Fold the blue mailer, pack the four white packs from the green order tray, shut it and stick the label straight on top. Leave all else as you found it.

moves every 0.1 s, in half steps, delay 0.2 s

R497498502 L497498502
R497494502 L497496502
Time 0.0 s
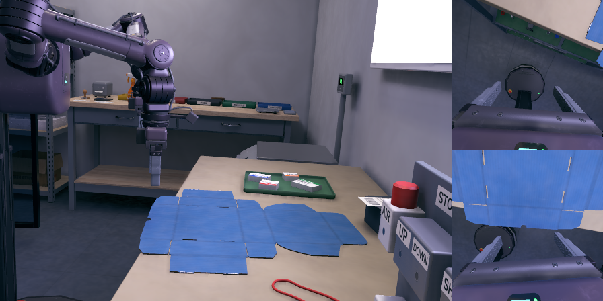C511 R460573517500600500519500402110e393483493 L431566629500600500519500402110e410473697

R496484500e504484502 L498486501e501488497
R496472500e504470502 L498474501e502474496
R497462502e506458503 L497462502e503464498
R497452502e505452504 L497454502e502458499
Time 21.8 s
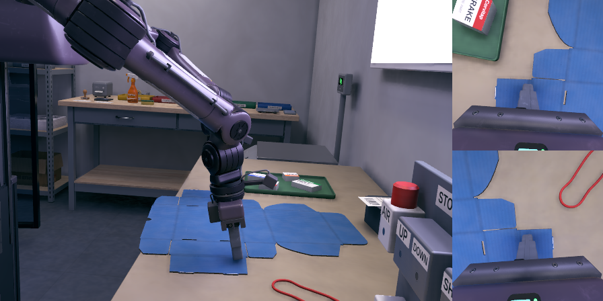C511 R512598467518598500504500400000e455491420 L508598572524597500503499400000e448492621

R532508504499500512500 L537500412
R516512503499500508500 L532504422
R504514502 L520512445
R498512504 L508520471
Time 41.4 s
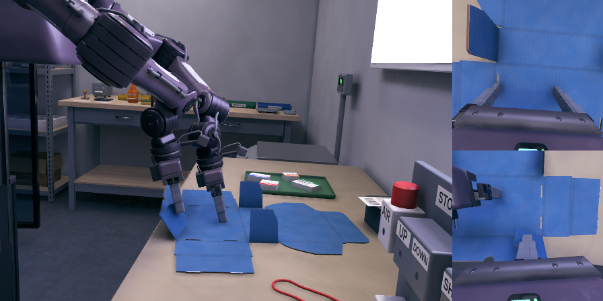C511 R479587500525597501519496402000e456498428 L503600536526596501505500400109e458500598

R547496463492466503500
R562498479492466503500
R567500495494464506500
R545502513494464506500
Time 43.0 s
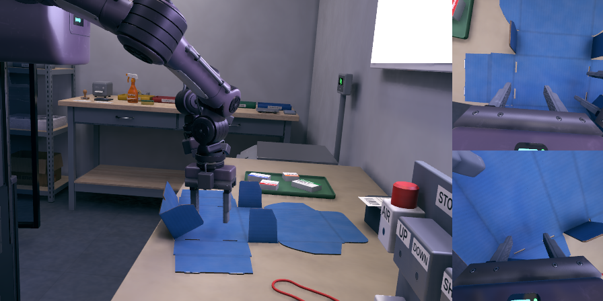C511 R496593503506600501597495474064e467489441 L491579544526596500504499400061e455492612

R493514512498468506500 L407490543502500500460e462490547
R495518508498480504500 L405492543
R496520506500490502500 L409498541
R496522502500494500500 L431528533500500502500
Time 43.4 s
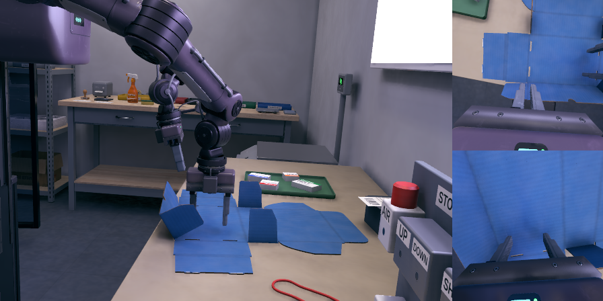C511 R495596506501600500600499499064e468489447 L471575554526596501504500400003e446490624

R496524498e501508516 L458558521
R498526498500498500500 L483568513
R500526498 L500558504e496510498
R500528498500498500500 L506534498e504506494
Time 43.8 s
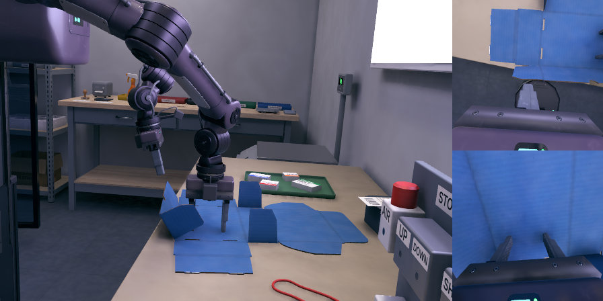C511 R494600507500600499600500503064e468491450 L458583560526597501504500400000e436490632

L508512499
L504502498
hold
L504498498
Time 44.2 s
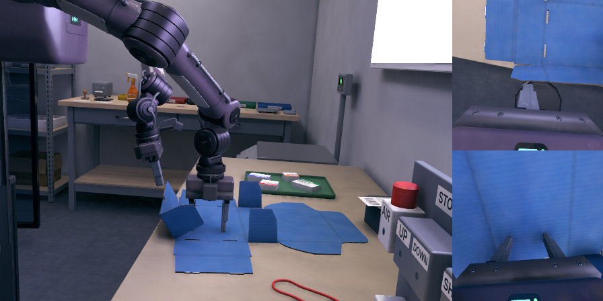C511 R494601507500600499600500503064e469491451 L458590561526597501504500400000e435492632

L514498495500496500500
L527500494500494500500
L542498507
L557492520
L561492517
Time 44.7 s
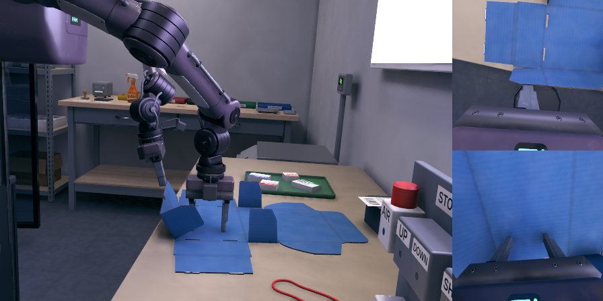C511 R494601507500600499600500503064e469491451 L461589560526597501506499400000e436493631

L560492500e523492486
L556492478e536500471
L551492458
L538494445
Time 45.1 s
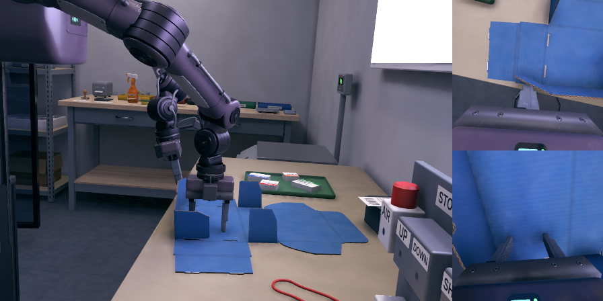C511 R494601507500600499600500503064e469491451 L473588563526597501506500400000e439491630

L522496442
L500500440
L482502441
L468506451e517518465
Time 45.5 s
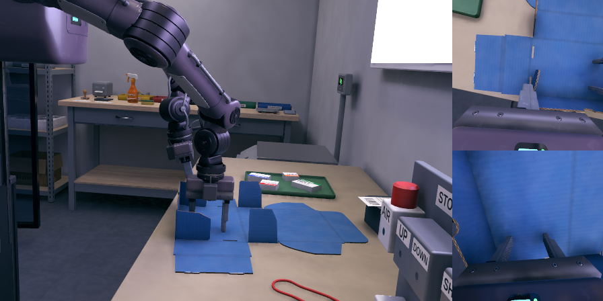C511 R494601507500600499600500503064e469491451 L481587552526597501506500400000e447494620

L461506465
L465504479
L475504492
L488502497
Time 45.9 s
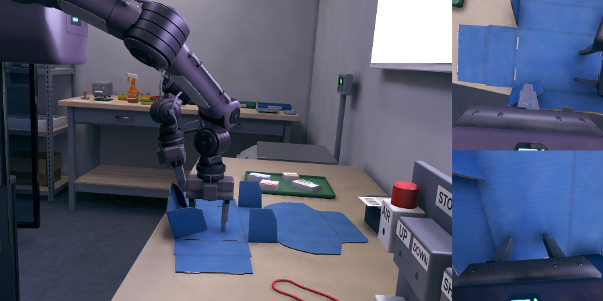C511 R494601507500600500600500503064e469491451 L475588541526597501506500400000e451498612

hold
hold
L500500500
hold
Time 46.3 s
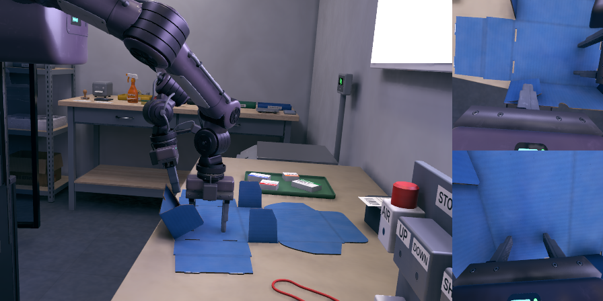C511 R494601507500600499600500503064e469491451 L472588540526597501506500400000e451500612

L512500505
L533498512
L544496527
L543496543
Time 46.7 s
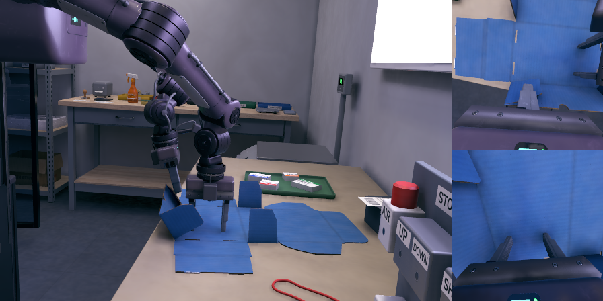C511 R494601507500600500600500503064e469491451 L474588541526597501506500400000e450499612

L540496551
L541496547e492474527
L553500540e499478516
L576502536e506484504
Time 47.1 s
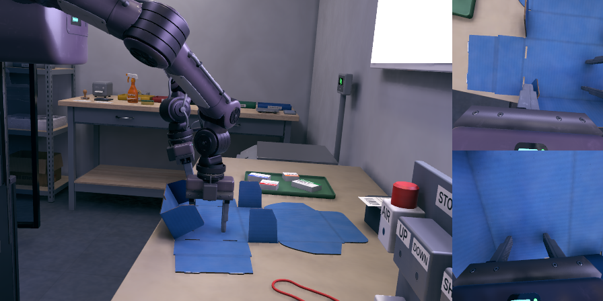C511 R494601507500600499600500503064e469491451 L483587550526597501506500400000e449495618

L588504533e512488495
L590502531e515490489
L588504531e517492483
L590508527e524496472
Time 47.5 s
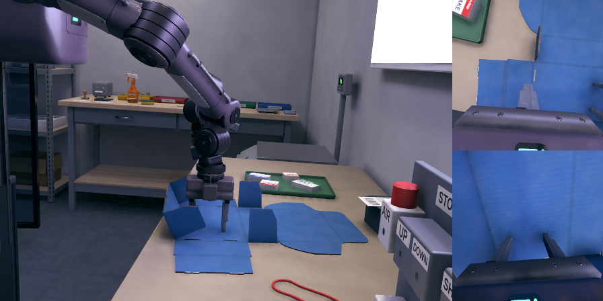C511 R494601507500600499600500503064e469491451 L500587558526597501506500400000e450491619

L593512517e529500460
L592518509e532504448
L590520499
L587520490
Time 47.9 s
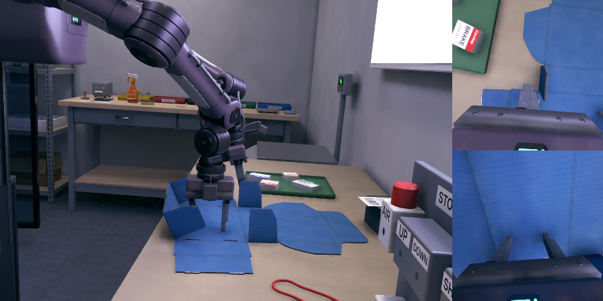C511 R494601507500600499600500503064e469491451 L520589563525597501506499400000e455490613

L566514475
L529504458
L497496458
L480490478
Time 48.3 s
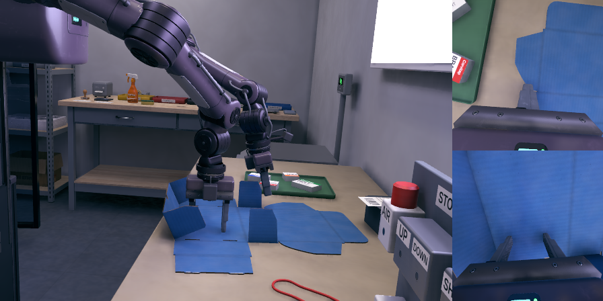C511 R494601507500600499600500503064e469491451 L536593559525597501506499400000e462492597

L476484496
R500528498500498500500 L476476500500500498500
L472470500
L466466497500500498500e491484537
